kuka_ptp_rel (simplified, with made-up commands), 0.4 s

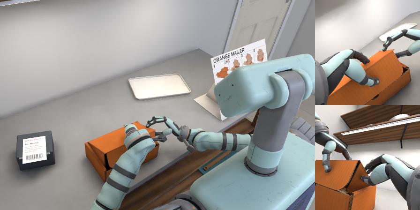R joints 22 43 -42 108 57 20 6, 480 -69 912, 43 85 -32, 62 -2 79, 16, tips 12 29 104, 18 57 106, 3 58 107. L joints 37 21 -36 125 42 -104 89, 463 14 922, 18 -33 -93, -97 9 -22, 53, tips 13 -6 105, 18 -70 105, 5 -75 104. Torso joints 229. Base. Camera -92 443 1669, 57 -53 -63, -61 -78 10

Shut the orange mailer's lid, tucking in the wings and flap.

R: PTP_REL {A1 -0.39, A2 6.81, A3 -0.05, A4 2.13, A5 -1.03, A6 3.32, A7 4.05}
R: GRIP(27.3)
R: SET_thumb({thumb_x -0.1, thumb_y -6.1, thumb_z 0.3})
R: SET_index({index_x -0.1, index_y 6.5, index_z 0.8})
R: SET_middle({middle_x -0.2, middle_y 5.0, middle_z -0.2})
L: PTP_REL {A1 -1.21, A2 1.36, A3 -2.40, A4 0.99, A5 -7.78, A6 5.73, A7 -1.64}
L: GRIP(36.9)
